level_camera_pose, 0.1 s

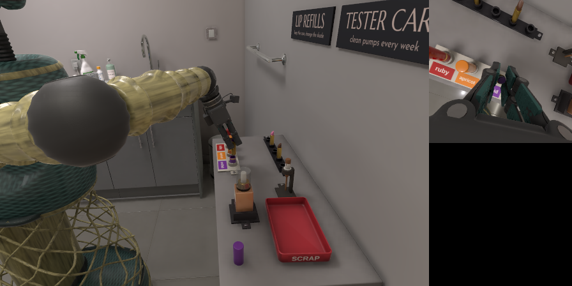R 43 372 775, 39 92 5, 15 0 -99, 14. Camera 473, -2 44 90, 100 5 0
R511593444539592505515500401014

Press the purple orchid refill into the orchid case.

R510594444538592505515500401000
